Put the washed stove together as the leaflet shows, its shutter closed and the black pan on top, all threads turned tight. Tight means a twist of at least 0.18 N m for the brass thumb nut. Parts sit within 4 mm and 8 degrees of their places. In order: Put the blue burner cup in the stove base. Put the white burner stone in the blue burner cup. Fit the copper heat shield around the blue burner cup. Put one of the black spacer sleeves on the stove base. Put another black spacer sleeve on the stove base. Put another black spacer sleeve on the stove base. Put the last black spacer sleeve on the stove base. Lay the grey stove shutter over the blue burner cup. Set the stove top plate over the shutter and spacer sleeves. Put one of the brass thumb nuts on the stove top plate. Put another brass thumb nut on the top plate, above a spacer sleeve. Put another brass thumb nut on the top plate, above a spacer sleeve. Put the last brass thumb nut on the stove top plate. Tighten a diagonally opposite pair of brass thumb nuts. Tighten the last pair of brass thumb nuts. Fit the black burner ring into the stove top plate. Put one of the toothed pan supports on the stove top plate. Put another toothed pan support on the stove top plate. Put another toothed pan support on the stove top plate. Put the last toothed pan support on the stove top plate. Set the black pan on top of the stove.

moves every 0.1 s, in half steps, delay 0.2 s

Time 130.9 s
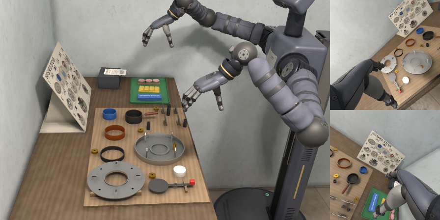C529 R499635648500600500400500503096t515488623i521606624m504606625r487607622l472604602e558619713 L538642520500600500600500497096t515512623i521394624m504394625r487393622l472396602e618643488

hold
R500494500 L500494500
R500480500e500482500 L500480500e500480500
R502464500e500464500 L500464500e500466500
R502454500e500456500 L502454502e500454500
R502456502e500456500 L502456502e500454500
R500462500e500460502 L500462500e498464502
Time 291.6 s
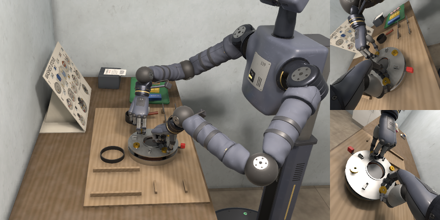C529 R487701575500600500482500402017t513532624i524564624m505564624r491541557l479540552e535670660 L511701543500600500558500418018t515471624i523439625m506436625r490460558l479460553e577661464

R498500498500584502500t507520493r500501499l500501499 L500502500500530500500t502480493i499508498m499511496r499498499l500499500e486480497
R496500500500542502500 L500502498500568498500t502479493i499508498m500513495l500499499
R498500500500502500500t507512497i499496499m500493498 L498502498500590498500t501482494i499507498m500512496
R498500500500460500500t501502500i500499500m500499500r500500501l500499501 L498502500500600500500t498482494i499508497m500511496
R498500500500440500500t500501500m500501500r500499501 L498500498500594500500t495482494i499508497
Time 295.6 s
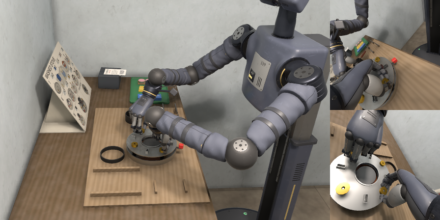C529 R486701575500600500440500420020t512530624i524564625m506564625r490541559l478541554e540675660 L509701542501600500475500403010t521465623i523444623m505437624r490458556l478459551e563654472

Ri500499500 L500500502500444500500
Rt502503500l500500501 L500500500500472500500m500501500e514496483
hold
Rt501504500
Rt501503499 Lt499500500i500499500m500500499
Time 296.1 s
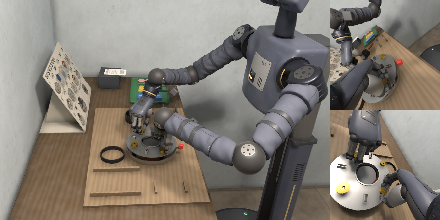C529 R486701575500600500440500420020t513529624i524564625m506565625r490541562l479540556e540675660 L509701542500600500505500400014t523467623i524440624m505436625r490459557l478460551e567654468

Rt500501500m500499500 L500498498t497509501i500490501m500492500r500500502l501500502
R500498500t500499500i500501500m500501500 L500496498t494513501i500489501m500490500r500501504l501500503
R500496500t500498500i500502500m500502500 L496496500t493511501m501493500r500501507l500501503
R498498502t502501500i500501500m500501500r500499503l500499502 L492498499t495501500i500499500m501500500l500501505
Rt503502500i500498500m500498500r500500502l500500502 L492500499t497494500i500504500m501508500r500500505l500501505
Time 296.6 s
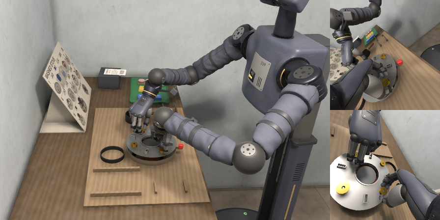C529 R486701575500600500440500420022t513528625i524565625m506565625r490541562l478540556e540675660 L509701542500600500505500400033t519477624i524430625m505428625r490460560l479460554e567654468

Rt502506499r500499503l501500502 L496500500m500509500
Rt502511497i499496499m500496498r500500499l501500499 Li500504500m500505500
Rt502513496i499495498m500496498r500500497l501501497 Lt500497500i500504500m500503500
Rt501510498i499496499m500497499 Lt500501500i500499500m501500500
Rt501508498m500498499r500500497l501501498 Lt500496499i499501499m500502499r500500499
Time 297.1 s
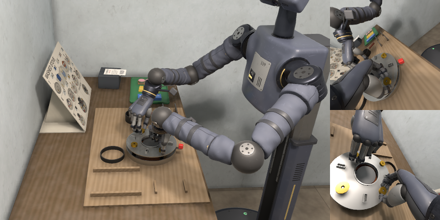C529 R486701575500600500440500420019t515530624i524564625m506564625r490540564l479539558e539675660 L508700542500600500505500400023t515473624i524434625m506435625r491460566l478461559e566654468

Rt501509498r500500497l500500498 Lt501491498i499503499m500504498r500500497l501499498
Rt501508498l500500498 Lt501494499i500502500m499503499
Rt501507498i500497499r500501497l500500498 L500500500t501494499i500502500r500500497l501499497
R500500500m500499500l500501498 L500502500t501493498m500504499r500500497
Rt501506498 Lt501492498i500503499l500500498
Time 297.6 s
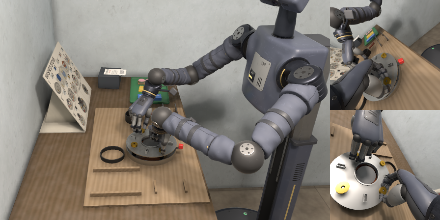C529 R486701575500600500440500420019t514530624i524564625m506564624r490541559l479540554e540675660 L508701542500600500505500400020t515471624i523436625m506436625r491460563l479460557e566654468

Rr500501499 Lt501491498i499504499m500504499r500500497l500500498
Rt501507498i499497499 L502502502t501490498m500505499l500500498
R500500498t501509498i499496499m500497499 L506502503i499504499r499499497l500499498
R502500496t501511498r500501499l500500499 L512502503t501488497i500505499m500505498l500499498
R505500494t501512497i499495499m500497499 L517502506t501487496m500505498l500499498
R507500495t502511497 L523502509t501486496r500499499
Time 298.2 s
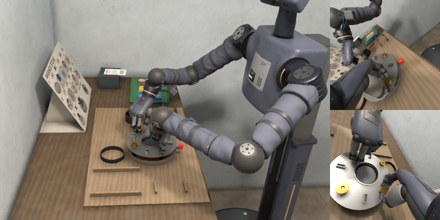C529 R486701575500600500440500420019t514530624i524564625m506564625r490542557l478541552e540675660 L508701542500600500505500400019t515471624i523437625m506438625r490460558l479459553e567654468

R509500493t502509498i499496499 L527500509t501487497l500499499
R511500493t503506498i500498499m500498499 L529500511t500488497r500499499
R511500493t503504499i500499499m500499499r500500501l501500501 L529502511t499489497i499504499m500504499r500499499
R509500493t504504499m500499500r500499502l501500502 L529502511t498490497m500503499r500498499
R509500491t504507499i499497500m500498500 L529500511t498491497i499503499
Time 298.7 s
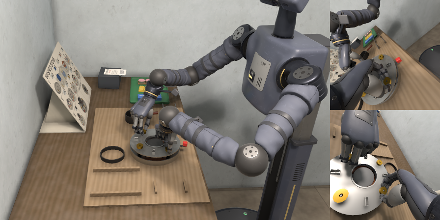C529 R488701573500600500440500420019t512530624i524564625m506564625r490543556l478541551e540676659 L514701544500600500505500400018t517471624i524437625m506438624r490458556l478458551e569655466

R507500493t505512497i499495499m500496499 L525500511t497491498m500502500
R507500495t505513497m500495498r500501499l500500499 L521500510t497492498
R505500494t505511497m500496498r500501498 L517500508t497490497
R504500496t505509498i499496499m500497499 L513502505m500503499
Rt506508498i499497499m500498499l500501499 L508500505t499491498
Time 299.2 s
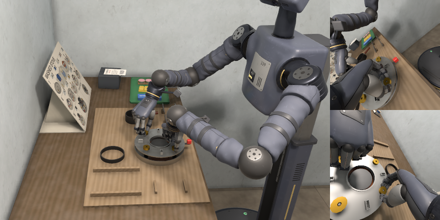C529 R490701571500600500440500420018t512531624i524564625m506564625r490543558l478541552e540676658 L520701547500600500505500400019t516472624i523439624m506438625r490457556l478458551e572655465

R502500498t506507498 L504500502
Ri499498499
Rt507507498
Rt507509498i499496499m499497499 Lt500492498i500499500m500503498
R502498498t503505500i500498500m500498500 Lt500496499i500499500m500501499
Rt499500500i501500500m501500500 L502498502t500501500i500500501m500500501
Rt500498500i500502500m500502500 Lt500502500i500499500m500499500
Rt500497500i500503500m500503500 Lt500502500i500497500m500497500
R502484500500498500500t501496500i500504500m500504500 L498486500500498500500t500503500i500496500m500496500
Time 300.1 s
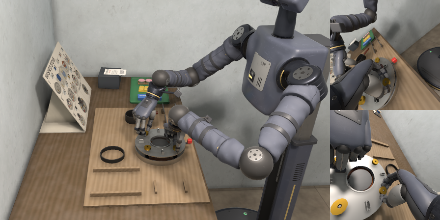C529 R490701571500600500440500420020t512530624i524564625m506565625r490543557l478542551e540677658 L522701547500600500505500400020t514473624i523439624m506437626r490457556l478458551e572656464

R504464500500494500500t501493500i500506500m500506500r500499502l500499502 L494464497500492500500t501506500i500492501m500491500r500502502l500501502
R514460503500476500500t502494500l500499503 L482458496500470500500t501505500i501492501r500501504l500501503
R532470505500448500500t502496500r500498506l501498505e488482515 L464470494500442500500t501502500r500503504l501502505
R544480507500430500500r500499504l500499503 L454482493500426500500i501497500r500501505l500501503
R548488507500424500500t501499500i500501500m500501500l500500503 L452488495500422500500i500498500r500500504l501502503
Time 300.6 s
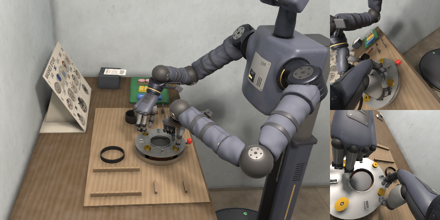C529 R492695571500600500448500415034t513522624i524571625m506571625r490542558l478541553e538674659 L520695547500600500515500401034t514479624i523431625m506428625r490458558l478459553e572653463

R548494507500424500500r500500502l500500502 L452494495500420500500r500500504l501501503
R546498507500424498500t501500500 L452498495500420500500
R546502507500424498500r500500502 L452502493500420500500r500500502l500500502
R546504505500424498500r500500502l501500501 L452504493500420502500
R548512505500424500500 L452510493498420502500
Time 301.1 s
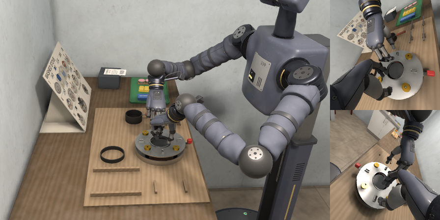C529 R505692573500600500515500401037t514521624i524573625m506573625r490541563l478540558e534669661 L507692545501600500578500437037t515479624i524427625m506427625r490460565l479461558e571655465

R546520507500426500500r500499502 L452520495498422500500r500500501e466524557
R534530506500444498500l500499501 L466532496500440500500e475520548
R516538502500474500500 L484542498498470500500
R504532500 L496534500498490500500
L502514500
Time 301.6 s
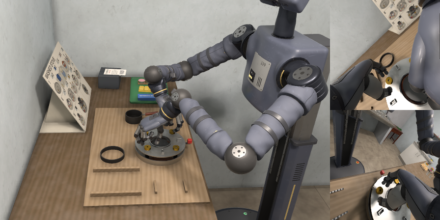C529 R517696574500600500574500432037t515521624i524573625m506573625r490540566l479540559e531668655 L494696544500600501600500502037t515479624i524427625m506427625r490459566l479461560e564661477

hold
R500500500
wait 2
L500500500
L500500502
hold
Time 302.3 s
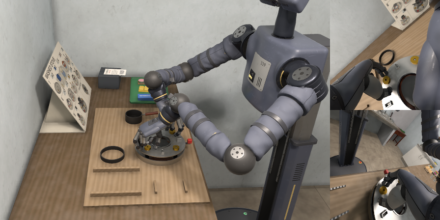C529 R517700574500600500575500434037t515521624i524573625m506573625r490540566l479539559e532670655 L494700543500600500600500507037t515479624i524427625m506427625r490459566l479461560e564663479

hold
Lm500501500
Rt500505500i500492500m500491500 L498500500500502500500t500495500i500505500m500505500
R500502498500502500500i500491500m500490500 L498500500500504500500m500505500
R500502498500504500500t500504500i500496500m500495500 L498500500500504500500i500505500m500505500
R502500500500512500500t500504500i500497500m500497500 L500502500500510500500t500496500i500505500m500505500
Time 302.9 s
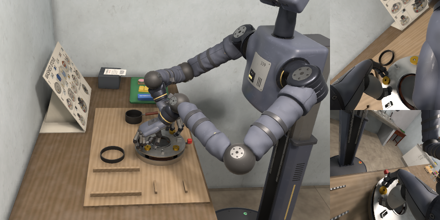C529 R517700574500600500575500434030t515523624i524568625m506568625r490540566l479539559e532670655 L494700544500600500600500506032t515477624i524430625m506430625r490459566l479461560e564663479

R500500502500548500500m500501500 L500502500500546500500i500504500m500505500
R500500502500586500500t500504500 L500500500500584500500t500496500i500503500
R502500502500596500500t500502499i499499499m500498499r500500499e553522554 L502498500502596500500t500499500i500501500m500501499e507450450
R502500500500592500500t501508498i499496499m500495498r500500498l500500498 L502498500502592500500t501493498i500503499m500504498r500500498l500500498e494442463
R502500500500588500500t501513496i499494498m500492497r500500497l501500497 L500498500502586500500t501488496i499505498m500507497r500500497l501500497e480432478
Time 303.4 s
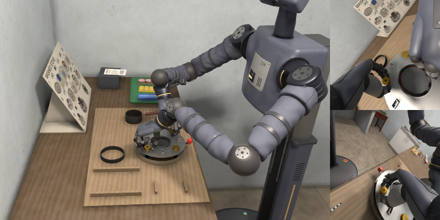C529 R517701574500600500538500407022t515529624i524565625m506566625r490540566l479539559e537672662 L494701544500600499593499463021t515472624i524436625m506436626r490459566l479461560e566660473

R500500500500584500500t501514496i499494498m499492497r500500497 L498498498502582500500t500488496i499505498e473438493
R500500500498580500500i499493498m499491497r500500497l501501497 L496498498502580500500t500487496i499506498m500508497r500500497l501499497
R500500500500582500500r500500497e541542478 L496496500502582500500t499487496i499507498r500500497
R502500500502588500500m500491497r500500497l500500498 L498496500502586500500t499486496m500508497l500500498
R502500500500594500500r500500497l500500498 L498498500500592500500r500500497l500500498
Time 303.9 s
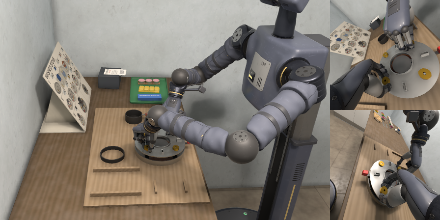C529 R518701574500600500459500409018t515531623i523563624m506565625r491540562l479540555e549679668 L493701543500600500538499407017t517469623i523437625m506437625r490460562l479460556e561646469

R502500500500602500500l500500498 L498498502500600500500
R500500500502606500500i499494499r499501498l500501498 L498496502500606500500t498488496r499499497l500499498e437476596
R500500498502608500500 L500498502500608500500
R502498498502558500500t501506498i500497499m500496498 L500496502500558500500t499494499i500503500m500504499r500500499e467476561
R504500500502470500500t500501500i500500499m500501500r501499501l500499501 L500496502498474498500t501500500i500499500m499500500r501501501l500501501
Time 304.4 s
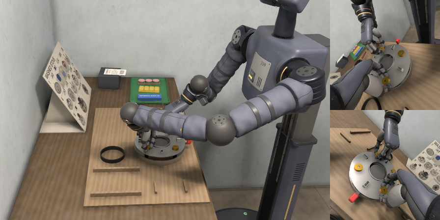C529 R517701574500600499402500481018t515531624i523563625m506564625r490540558l479540552e560693649 L493701543499600500448500414017t516469624i523438625m506436625r490459558l479460553e548644488

R502500502504412500500t500499500i500502500m500502500 L502498498498416498500t501501500i500498500m500498500
R502500500502394500500t499498500i500503500m500503500 L504498498500398500500t501502500i500496500m500498500r500500501e557516397
R500500500500392498500t499497500i500503500m500504500 L502498498500398500500t501504500i500495500m500497499
R500500502500398498500t499494500i500507500m500507500r500500502l500500502 L502500500500404500500t500507500i500492500m500494499r500500502l501500502
R498500502500404500500t500494500m500507500r499500504l501499502 L502502500502410500500t499506500m500494499l501501502
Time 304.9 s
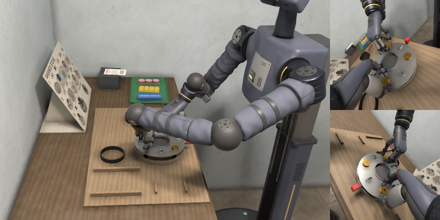C529 R518701574500600500421500439023t515528624i524566625m507567625r491539559l479540553e558690656 L493700543500600499490499401023t517472624i524435625m506432626r491460559l478460553e552644481

R498498500498412500500t500495500m500504500r499500503l501499503 L502500502502416502500t499505500i500495500r500500502l501501503
R500498500498418498500m500501500r500500502 L504500502502422500500m500499500r499500502l500500502e525504474
R500500500498416498500t500504500i500494500m500491500r500501504l500500504 L504500502500420500500t499495501i500507501m500509501r499500505l500500504e527544495
R498500500500410498500i500491500m500490500 L500500502500414500500t499495501i500510501m500511501e527576515
R498500500500404500500i500496500m500495500 L498500500500408500500i500505500m500501500e515572528
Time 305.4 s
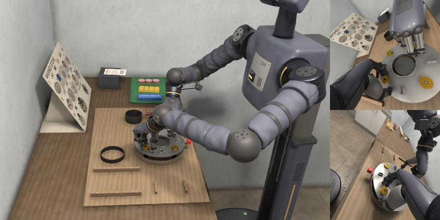C529 R518701574500600501495501400036t515522624i524572625m507573625r491539563l479539556e546676669 L494701543500600500566500425037t516479624i524427625m506426625r490460562l479461557e562644467

R498498500498398500500t500503500i500496500m500497500 L500500498500402500500t500495500i500504500m500497499
R498498500500422498500m499500500 L500498500500422500500t500496499i500503499m500504499
R500498500500504500500t500503500 L500500500498500500500t501491497i499506498m500509498r500500498l500499498
R502500500500574500500t500503501i500501500m500501500 L500502498498570500500t501487496i498508497m500511497r500500497l501500497
R502500502500592500500t500503499i499498499m500497499r500500499 L502500498500590500500t501487496i499508498m499509497r500500497l501500497
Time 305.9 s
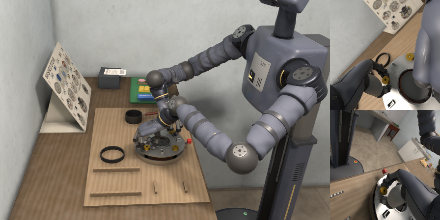C529 R517701574500600500565500424022t515527624i524564625m506565625r490540566l479539559e533669658 L494700544500600501599500487022t515471624i524436626m506432626r490460566l479461559e565659474

R502498500500590500500t501509497i499494498m500494498r500500497l500501498e550520540 L502498498500586500500i499508498r500500497l501500497
R502500498500588502500t502514496i499492498m500491497l501500497 L500498498500584500500t500488496m500509497r500500497
R500500500500586502500r500500497l501500497 L498498498502584500500t499488496r500500497l500500498
R500498500500588500500t501514496i499494499m500491497r500500497l501500497 L498498498502586500500t498489497m500507498r500499497l500500498
R500500500500592500500t501512496r500500497e541548472 L498498498500590500500t498490497i499505499m500506498l500499498
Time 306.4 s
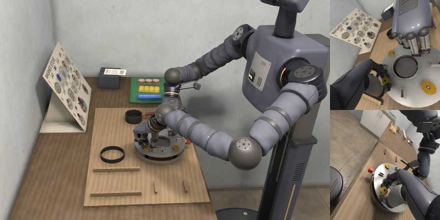C529 R518701574500600501486500401017t515531623i524562625m506564625r490540563l479539557e545674669 L494701543500600499560499420016t517468623i524439625m506436625r490460561l479461555e564651469

R500500500500596500500t501510497r500500497l500500498 L498498500500596500500t497491497r500499498l500499498
R500500500500602500500t501509498i499495499m499493498r500500497l500500498 L496498500502600500500t497492498i499504499m500505498r500499498
R500500500502608500500t501507498l500500498 L496500502502604498500t497493498l500499499
R502500500502608500500t501506499i499496499m500494498r499501498l500501498 L498498502500606500500t497494498i500503499m500504499r500499499l500499499e433462599
R502500500502600500500t500504499i499497499m500494498 L498498504502598500500t497495499l500499499
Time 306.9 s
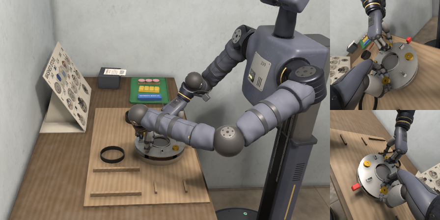C529 R518701574500600499413500451018t515531624i524562625m506565626r491540559l479539553e555687659 L493701543500600499476499403017t517469624i524439625m506435625r490459557l479460552e554649481

R502500500502562500500t500503499i500498499m500495498l500501499 L498498502502560498500i500502499r499499499l500499499
R504500498502522500500t500502499i500499499m500496498r500502500l500501500 L500496502500522498500r499499499
Rm500497499l500501501 L502498500t498493499i499502500m500505499
Rt500505499r500501501l500500501 Lt498494498
Rt501509498i499496499m499494498 Lt499496499l501500501
